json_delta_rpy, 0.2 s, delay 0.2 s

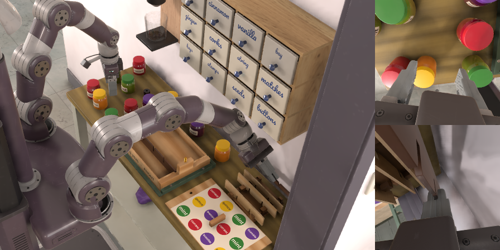R 591 -403 106, 25 -71 -66, 93 -1 36, 4. L 387 260 109, 0 0 -100, -35 -94 -1, 65. Base. Camera -299 -1073 1357, 45 56 -70, 81 -59 4

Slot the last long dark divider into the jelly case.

{"right": {"position": {"x": -17.0, "y": 42.6, "z": 4.6}, "rotation": {"roll": 0.6, "pitch": 2.7, "yaw": 0.2}, "grip": 0.00}, "left": {"position": {"x": -0.2, "y": 0.4, "z": 0.0}}}
